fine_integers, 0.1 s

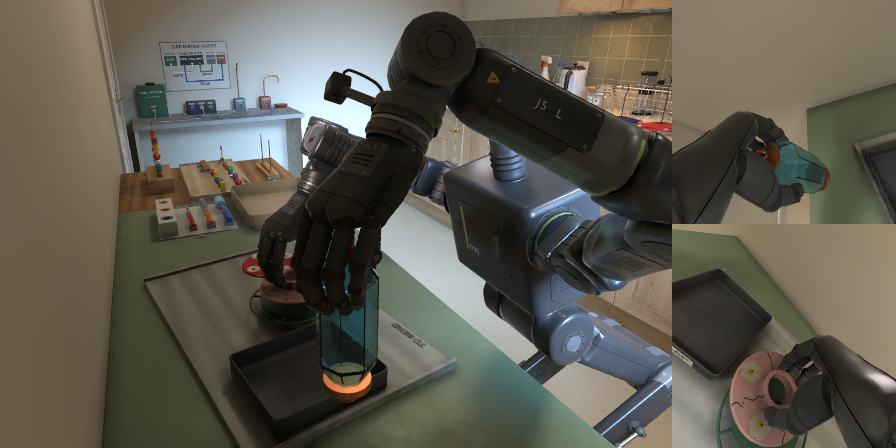R 549 49 952, 0 0 -100, 93 37 0, 47, tips 15 15 124, 21 77 126, 4 77 126, -12 71 122, -28 73 109. L 579 385 1111, 0 1 -100, -88 -47 -1, 51, tips 15 -15 124, 21 -82 125, 4 -81 125, -13 -75 122, -28 -77 109. Base. Camera 713 766 1332, -29 -88 -37, -95 32 -2
54896,4926,95152,17653,25979,-61,4723,1531,1510,12446,2126,7717,12560,405,7748,12597,-1235,7054,12169,-2751,7267,10921,57909,38515,111133,-26840,16193,-8,5147,1547,-1494,12426,2128,-8173,12528,360,-8109,12532,-1296,-7507,12177,-2803,-7650,10912,0,0,0

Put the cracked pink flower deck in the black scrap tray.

55606,9480,94921,17198,26286,-85,3195,1540,2676,12261,2033,7049,12463,439,7089,12473,-1238,7048,12172,-2743,7252,10920,57911,38484,111217,-26836,16195,-7,3630,1682,-3699,12022,2023,-6662,12329,385,-7317,12423,-1291,-7487,12173,-2797,-7636,10913,-18,-13,-1
